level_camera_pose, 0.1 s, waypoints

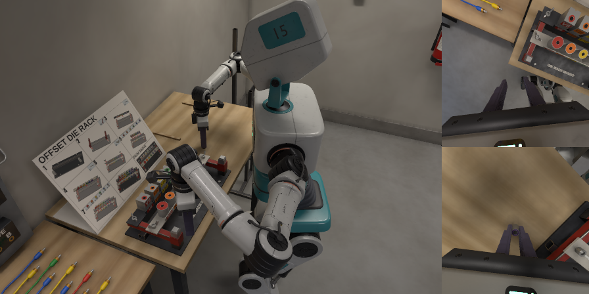R -92 977 1226, 0 100 0, 11 0 -99, 19. L -103 812 634, 0 100 0, -13 0 99, 47. Base. Camera 1004, -1 63 77, 100 1 0
R477744556500600500511500401019 L474703409500600500487500599047 B500500500

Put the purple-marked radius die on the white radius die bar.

R477742556500600500511500401000 L474703409500600500488500599047
